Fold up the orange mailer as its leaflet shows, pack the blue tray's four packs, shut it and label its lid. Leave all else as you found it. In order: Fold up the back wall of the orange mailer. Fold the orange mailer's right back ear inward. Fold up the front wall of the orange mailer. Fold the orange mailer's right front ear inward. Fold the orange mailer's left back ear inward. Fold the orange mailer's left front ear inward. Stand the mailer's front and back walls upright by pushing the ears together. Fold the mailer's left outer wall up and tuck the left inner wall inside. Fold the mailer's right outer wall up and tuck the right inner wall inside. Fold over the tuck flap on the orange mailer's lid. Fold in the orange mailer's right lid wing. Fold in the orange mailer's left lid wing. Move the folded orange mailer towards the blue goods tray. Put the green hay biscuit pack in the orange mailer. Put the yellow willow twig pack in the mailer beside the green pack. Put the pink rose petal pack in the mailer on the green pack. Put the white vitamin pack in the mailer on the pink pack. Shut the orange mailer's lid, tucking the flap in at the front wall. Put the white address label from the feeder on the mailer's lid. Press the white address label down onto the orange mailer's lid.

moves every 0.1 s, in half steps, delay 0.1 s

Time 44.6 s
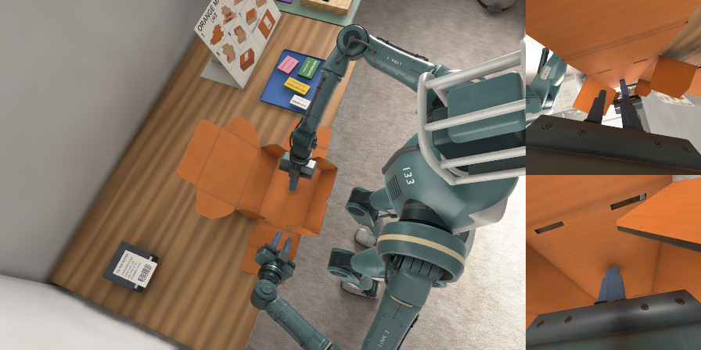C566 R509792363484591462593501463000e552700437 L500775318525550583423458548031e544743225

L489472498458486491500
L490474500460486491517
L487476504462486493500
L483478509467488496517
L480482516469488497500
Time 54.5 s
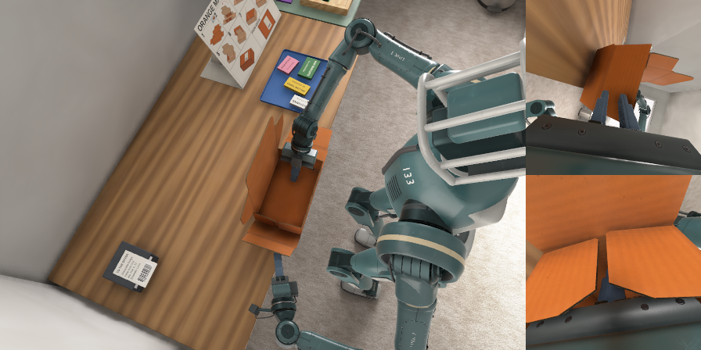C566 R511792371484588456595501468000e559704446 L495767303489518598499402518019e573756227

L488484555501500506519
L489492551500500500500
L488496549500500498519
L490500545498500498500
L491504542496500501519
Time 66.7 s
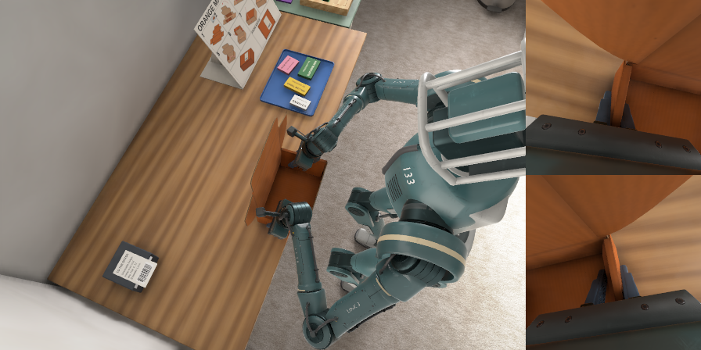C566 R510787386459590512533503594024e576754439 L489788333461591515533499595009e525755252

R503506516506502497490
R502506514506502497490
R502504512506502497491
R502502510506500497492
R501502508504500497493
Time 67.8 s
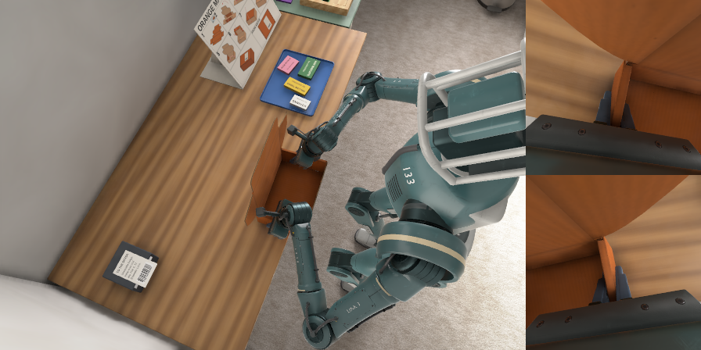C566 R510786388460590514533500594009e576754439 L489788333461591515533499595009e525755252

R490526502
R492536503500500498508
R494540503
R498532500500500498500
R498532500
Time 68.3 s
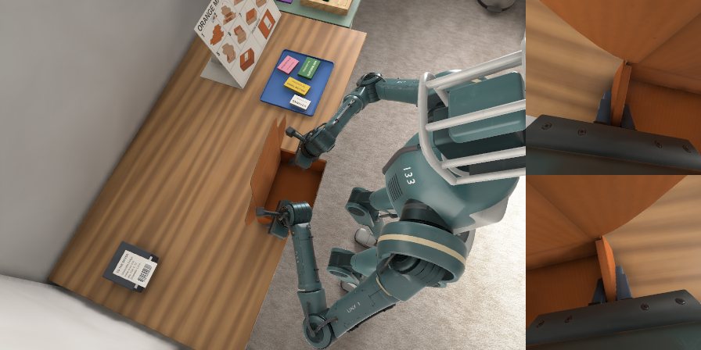C566 R509789388460591514532500595010e577754439 L489788333461591514532499595009e525755252

hold
hold
R504504499500500500511e501496506
R509476496500500500514
R515430493
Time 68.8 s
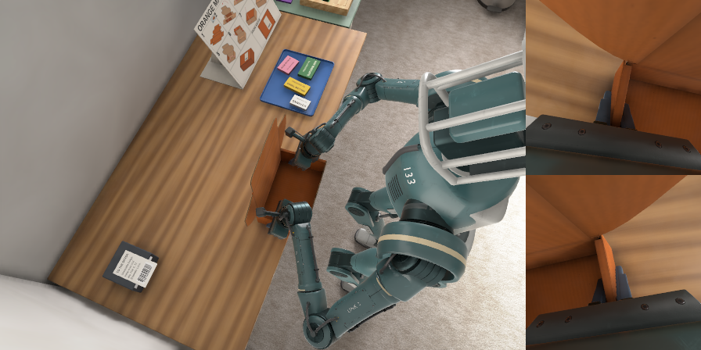C566 R510790388462591514532499595013e576754439 L489788333461591514532499595009e525755252

R519394491499500504503e470468505
R518382501494502501500e464434527
R517386513486508499500e472404548
R515408526471516495500e505410562
R512434532454524492500e539450558
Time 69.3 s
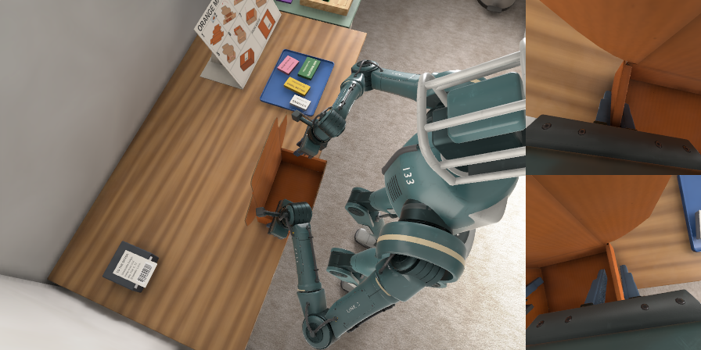C566 R514765388461591511535504594025e570741444 L489788333461591515533499594009e525755252

R508452535445530489500e555488547
R506462531445532489503
R503468526447530489500
R500470524447530489500
R496470525447532487500
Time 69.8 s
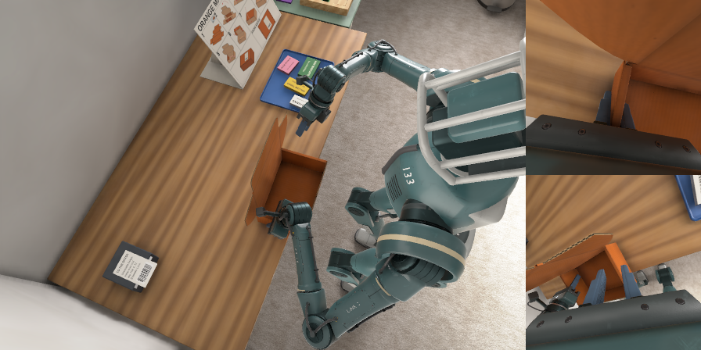C566 R517751396467592478558538572028e582736456 L489788333461591515533499594009e525755252

R494470521449532487500
R491466518450532485500
R488462514452532480500
R481458507453532476500
R475454498454530472500
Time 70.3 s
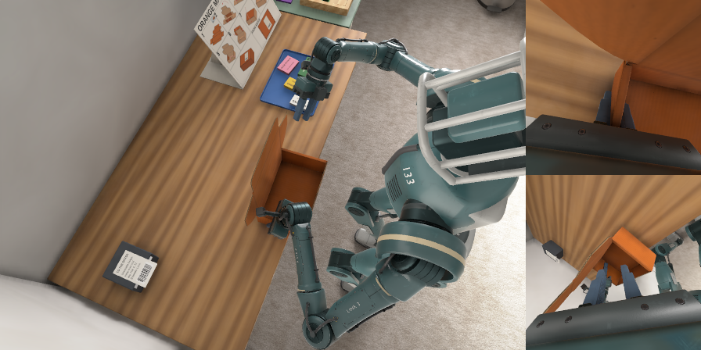C566 R515742402468578447580552528028e590738458 L489788333461591515533499594009e525755252

R469452487458528469500
R464450482459528465500
R459452477461528462500
R457452475460528460500
R457452473460526460500
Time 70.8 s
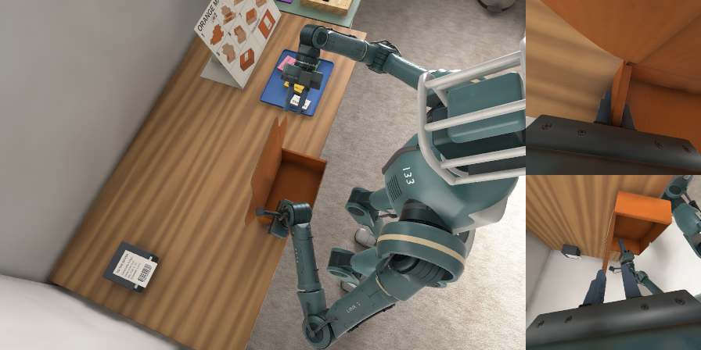C566 R507729399472563427595528487028e582738455 L489788333461591515533499594009e525755252

R461454476463524464500
R475472484478516478500
hold
hold
hold
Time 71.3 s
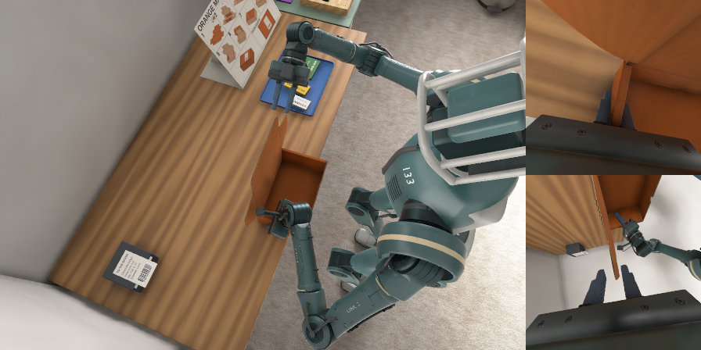C566 R500720394473550418595498468028e574736451 L489788333461591515533499594009e525755252

hold
hold
R496502501
hold
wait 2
R492516479500500500497
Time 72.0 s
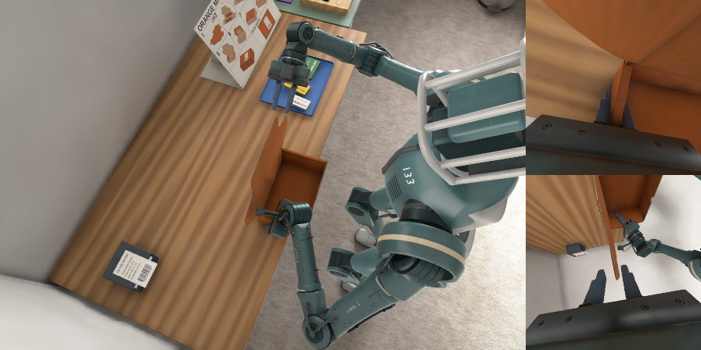C566 R500720394473550418595498468028e574736451 L489788333461591515533499594009e525755252

R484528458
R481534449
R481528453500502500475
R488520470
hold
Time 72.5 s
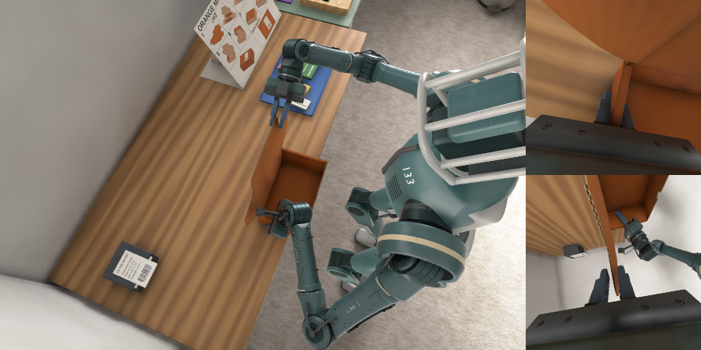C566 R496726383473551418594498467012e572739447 L489788333461591515533499594009e525755252

R498502500
R498500500500500502500
R502502500508500521500
R508504497516500542500
R511504496520500553500
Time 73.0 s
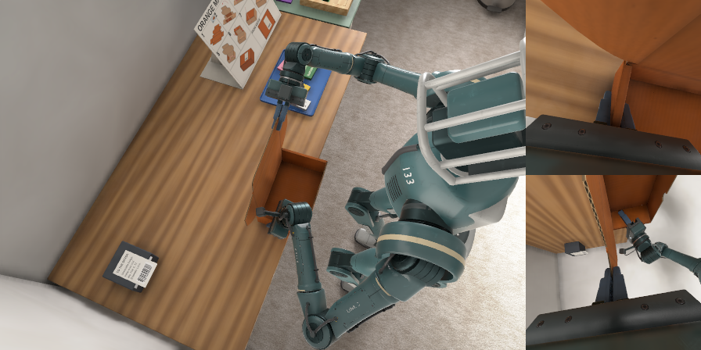C566 R497727383467550420594509467002e573740447 L489788333461591515533499594009e525755252

R511506496520500555500
R509508496520500557500
R509508496520500557500
R508510497520500555500
R508512497520500555500
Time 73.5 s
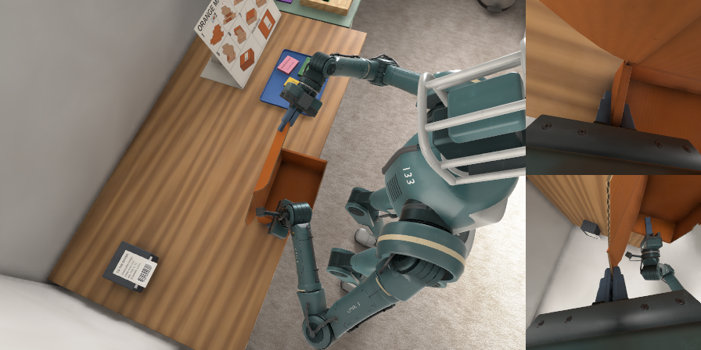C566 R501728381444541428577558473002e584748450 L489788333461591515533499594009e525755252

R506514497520500555500
R504514497520500555500
R502514500520500555500
R502516500520500555500
R502516500520500555500
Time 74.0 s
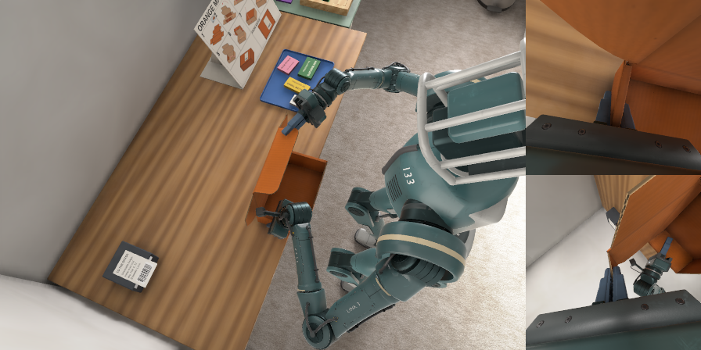C566 R503731381428520434538592487002e598756449 L489788333461591515533499594009e525755252

R500516500520500555500
R498516500519500551500
R496514501519500549500
R494514501519500547500
R494514501518500545500e517548448
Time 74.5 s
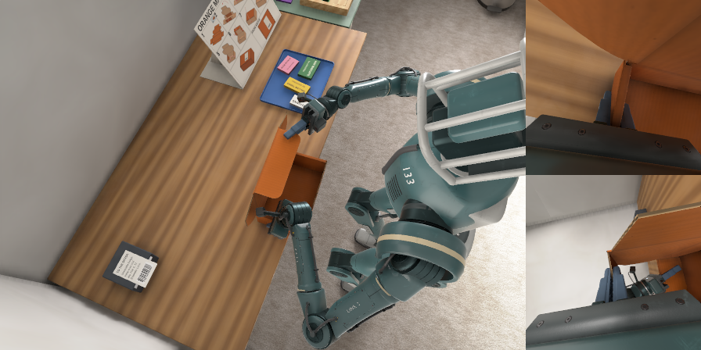C566 R503735380425495434491600503002e609760447 L489788333461591515533499594009e525755252

R496512503515502540500e514566420
Re510544443
hold
R496502503500502502500
hold
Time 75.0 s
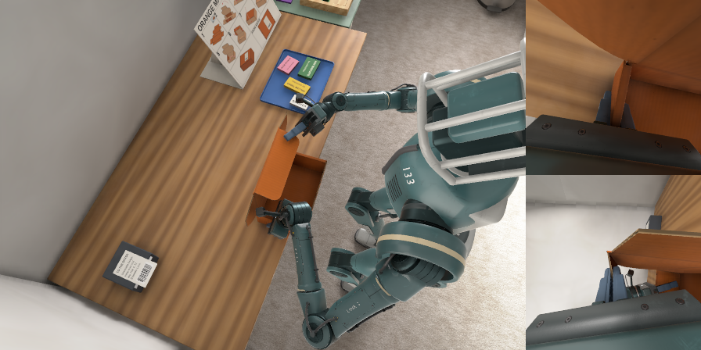C566 R503737380427485433470595511002e611770436 L489788333461591515533499594009e525755252

hold
R498496500495502483510e495462550
R500492498487502464515
R502490500484500454500e487446561
R504490501481500453500e485472527
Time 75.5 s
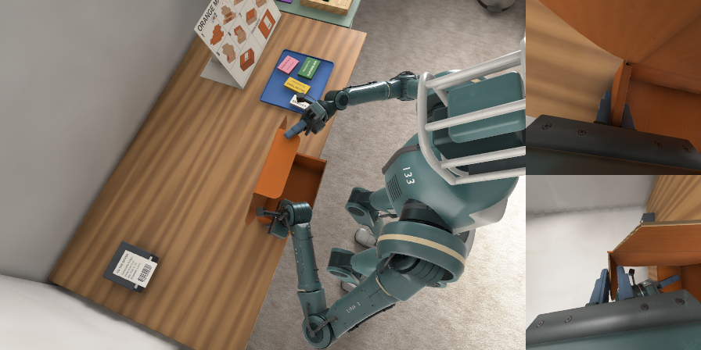C566 R503735380425495434490599504018e609761447 L489788333461591515533499594009e525755252

R506486509481500449506e485482517
R511484514480500447500
R524482532485500452500
R541478558491496463500
R530478574502486477492
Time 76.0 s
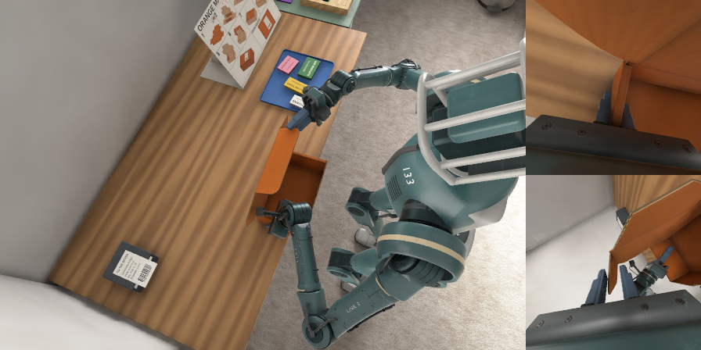C566 R508731386427517434529595491024e607755452 L489788333461591515533499594009e525755252

R493484572515468495500
R461498564523456506489
R450518552526450510500
R452548541526450510491
R455578532526450510500
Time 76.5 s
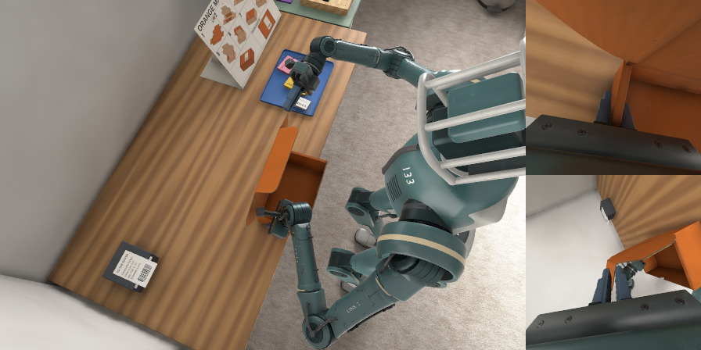C566 R503731403452530418529594518005e599747457 L489788333461591515533499594009e525755252

R467576520520462509500
R483542509511480504500
hold
hold
hold
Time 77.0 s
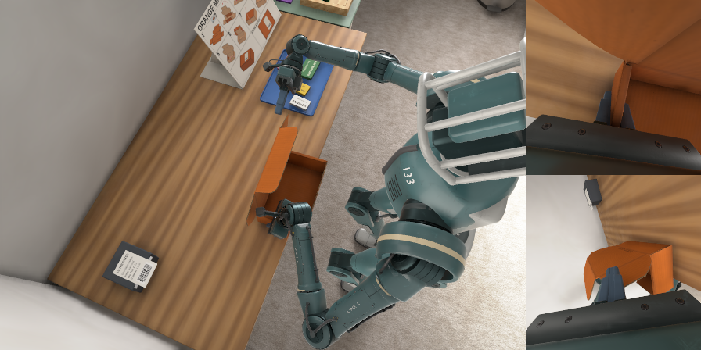C566 R498742406470538412519592534000e585746452 L489788333461591515533499594009e525755252

R495540495500498502500
R496578487501494504500
R502596479500492502500
R514586477502492502500
R534558474502496502500
